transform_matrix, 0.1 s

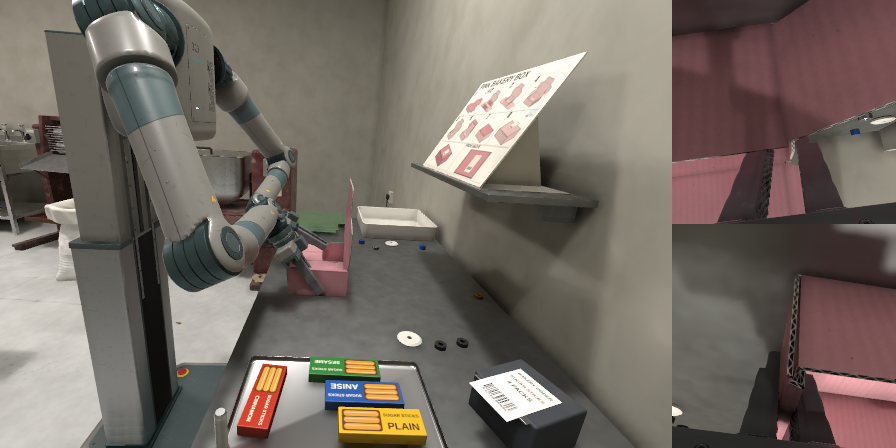R 443 -72 25, 59 -4 -81, 6 100 -1, 9. L 455 169 67, 87 -3 -49, 3 100 -1, 22. Base. Camera 418 -889 461, 7 96 -28, 100 -6 6
right matrix: -0.809 0.056 0.585 0.443 0.040 0.998 -0.039 -0.072 -0.587 -0.008 -0.810 0.025; gripper: 0.009
left matrix: -0.491 0.028 0.871 0.455 0.009 1.000 -0.027 0.169 -0.871 -0.005 -0.491 0.067; gripper: 0.022
base: 0.000 0.000 0.000

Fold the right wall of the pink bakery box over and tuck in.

right matrix: -0.809 0.055 0.585 0.443 0.040 0.998 -0.038 -0.072 -0.586 -0.007 -0.810 0.025; gripper: 0.000
left matrix: -0.663 0.054 0.747 0.445 -0.024 0.995 -0.093 0.143 -0.748 -0.079 -0.659 0.098
